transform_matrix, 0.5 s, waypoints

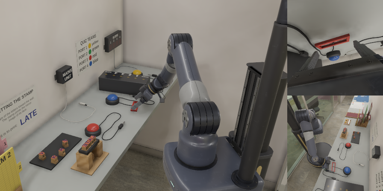R 176 -596 30, 67 -23 -71, 34 94 1, 110. Base. Camera 466 809 853, -21 -85 -48, -98 22 3
matrix: -0.663 0.340 0.667 0.176 0.247 0.940 -0.235 -0.596 -0.707 0.009 -0.707 0.030; gripper: 0.110
base: 0.000 0.000 0.000

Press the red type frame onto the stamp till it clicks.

matrix: -0.662 0.341 0.667 0.179 0.247 0.940 -0.236 -0.597 -0.708 0.008 -0.706 0.014
